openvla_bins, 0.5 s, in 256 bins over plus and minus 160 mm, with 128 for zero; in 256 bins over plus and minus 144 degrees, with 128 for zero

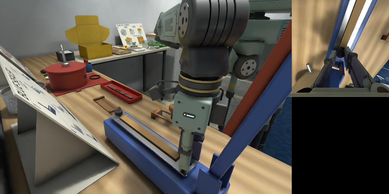R 83 118 322, 0 89 45, 47 -40 79, 23. Base. Camera 1161, 0 -89 -46

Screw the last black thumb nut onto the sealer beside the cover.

128 128 128 128 139 134 80 128 128 128
